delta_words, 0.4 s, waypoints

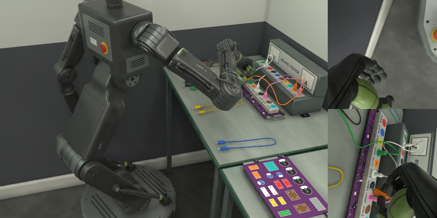R 380 751 1344, 51 79 -34, 37 15 92, 1, tips 18 34 106, 19 56 107, 7 45 63, -10 43 56, -22 41 51. L -523 1230 1412, -33 65 -68, 6 -71 -71, 36, tips 15 -21 124, 21 -72 126, 4 -73 125, -12 -73 122, -27 -75 109. Base. Camera 1668, 0 55 83, 100 1 0

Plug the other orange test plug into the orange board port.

R right 22 up 20 away 52 tipnear 7 cw 10 tipright 18 close 1t501511495i502491496m500500500r500500500l500500500 L right 0 open 1t500500500i500500500m500499500r500500500l500499500 B500500500
